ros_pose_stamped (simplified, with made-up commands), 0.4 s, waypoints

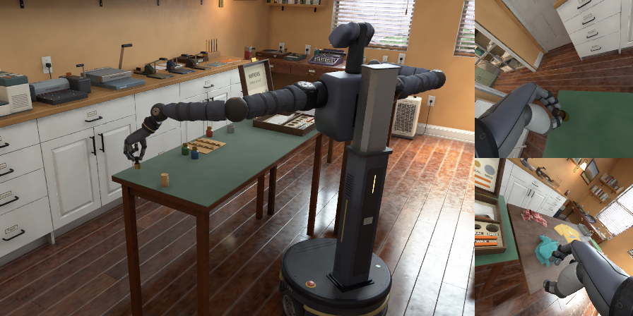R 520 -398 983, 17 -3 -98, 97 -16 18, 39, tips 15 20 124, 24 74 126, 7 74 125, -10 40 66, -21 39 59. L 242 892 861, 1 0 -100, -27 -96 0, 13, tips 14 -32 124, 24 -60 127, 6 -59 125, -10 -43 56, -22 -42 51. Base. Camera -1413 1160 1510, 85 -37 -37, -39 -92 3
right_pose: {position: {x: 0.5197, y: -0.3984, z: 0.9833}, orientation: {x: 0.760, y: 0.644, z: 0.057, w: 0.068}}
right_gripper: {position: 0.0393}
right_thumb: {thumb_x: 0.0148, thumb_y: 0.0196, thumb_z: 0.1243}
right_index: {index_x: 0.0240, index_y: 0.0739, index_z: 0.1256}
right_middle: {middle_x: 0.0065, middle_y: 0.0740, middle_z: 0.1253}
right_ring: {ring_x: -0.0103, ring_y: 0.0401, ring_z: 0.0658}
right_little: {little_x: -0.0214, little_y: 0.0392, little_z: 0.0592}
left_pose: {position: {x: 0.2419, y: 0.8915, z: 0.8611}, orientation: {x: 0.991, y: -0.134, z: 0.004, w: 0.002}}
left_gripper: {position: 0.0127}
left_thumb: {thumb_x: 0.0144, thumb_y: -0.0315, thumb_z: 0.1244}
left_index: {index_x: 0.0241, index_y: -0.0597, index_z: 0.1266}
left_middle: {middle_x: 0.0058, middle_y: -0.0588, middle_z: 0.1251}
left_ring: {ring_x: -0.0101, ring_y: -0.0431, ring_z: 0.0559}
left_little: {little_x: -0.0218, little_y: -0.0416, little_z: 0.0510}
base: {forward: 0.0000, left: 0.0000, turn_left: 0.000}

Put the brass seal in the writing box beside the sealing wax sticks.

right_pose: {position: {x: 0.5197, y: -0.3986, z: 0.9829}, orientation: {x: 0.760, y: 0.644, z: 0.057, w: 0.068}}
right_gripper: {position: 0.0392}
right_thumb: {thumb_x: 0.0150, thumb_y: 0.0195, thumb_z: 0.1243}
right_index: {index_x: 0.0239, index_y: 0.0736, index_z: 0.1256}
right_middle: {middle_x: 0.0065, middle_y: 0.0736, middle_z: 0.1252}
right_ring: {ring_x: -0.0104, ring_y: 0.0401, ring_z: 0.0657}
right_little: {little_x: -0.0216, little_y: 0.0395, little_z: 0.0586}
left_pose: {position: {x: 0.2720, y: 0.7504, z: 0.9064}, orientation: {x: 0.971, y: -0.241, z: -0.001, w: -0.001}}
left_gripper: {position: 0.0000}
left_thumb: {thumb_x: 0.0169, thumb_y: -0.0456, thumb_z: 0.1203}
left_index: {index_x: 0.0219, index_y: -0.0494, index_z: 0.1233}
left_middle: {middle_x: 0.0058, middle_y: -0.0540, middle_z: 0.1231}
left_ring: {ring_x: -0.0103, ring_y: -0.0434, ring_z: 0.0557}
left_little: {little_x: -0.0214, little_y: -0.0414, little_z: 0.0514}
